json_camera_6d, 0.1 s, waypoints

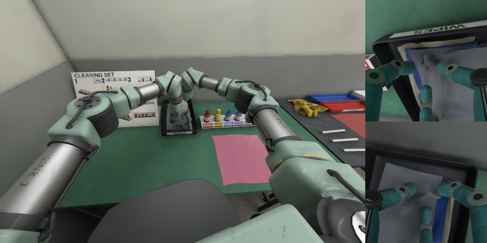R -7 -127 790, -19 32 93, 93 35 7, 35, tips 0 -25 146, 22 13 147, -22 13 146. L -1 -2 660, 19 62 76, -89 44 -14, 36, tips 0 26 146, 22 -13 147, -23 -13 146. Base. Head -17 43. Camera 509, 0 -73 -69
{"right": {"position": [-0.007, -0.127, 0.790], "rotation": [0.304, -0.878, 0.371, 0.933, 0.352, 0.069], "gripper": 0.035, "thumb": [0.000, -0.025, 0.146], "index": [0.022, 0.013, 0.147], "middle": [-0.022, 0.013, 0.146]}, "left": {"position": [-0.001, -0.002, 0.660], "rotation": [0.418, 0.653, -0.631, -0.889, 0.437, -0.137], "gripper": 0.036, "thumb": [0.000, 0.026, 0.146], "index": [0.022, -0.013, 0.147], "middle": [-0.023, -0.013, 0.146]}, "base": [0.000, 0.000, 0.000], "head": [-0.300, 0.750]}

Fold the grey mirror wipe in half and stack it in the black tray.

{"right": {"position": [-0.005, -0.143, 0.775], "rotation": [0.306, -0.877, 0.370, 0.932, 0.355, 0.069], "gripper": 0.035, "thumb": [0.000, -0.025, 0.146], "index": [0.023, 0.013, 0.146], "middle": [-0.022, 0.012, 0.146]}, "left": {"position": [0.002, -0.018, 0.646], "rotation": [0.393, 0.664, -0.636, -0.903, 0.409, -0.131], "gripper": 0.036, "thumb": [0.000, 0.026, 0.146], "index": [0.023, -0.013, 0.146], "middle": [-0.023, -0.013, 0.146]}, "base": [0.000, 0.001, 0.000], "head": [-0.302, 0.750]}
